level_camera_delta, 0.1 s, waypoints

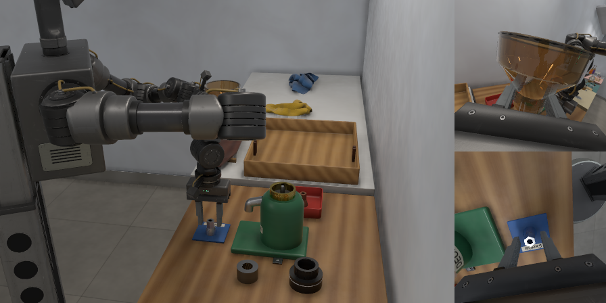R -65 727 1135, 0 100 0, -98 0 20, 41. L -15 503 1386, 59 0 -81, -81 0 -59, 50. Base. Camera 1553, -1 42 91, 100 2 0

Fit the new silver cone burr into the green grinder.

R500500500500500500467 L500500500500500500490 B500500500
